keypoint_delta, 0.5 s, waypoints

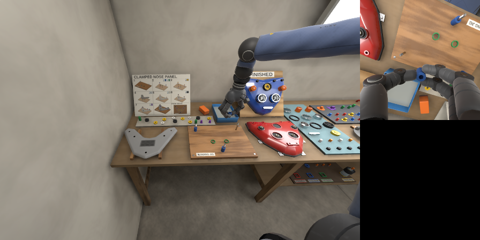R 294 466 610, -1 100 0, -95 -1 -31, 7, tips 0 -17 158, 15 13 160, -15 12 160. Base. Camera 600, 0 64 77, 100 0 0

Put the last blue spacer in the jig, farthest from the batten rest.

R567496493495499497509500501t500502499i500497498m500498499 B500500500
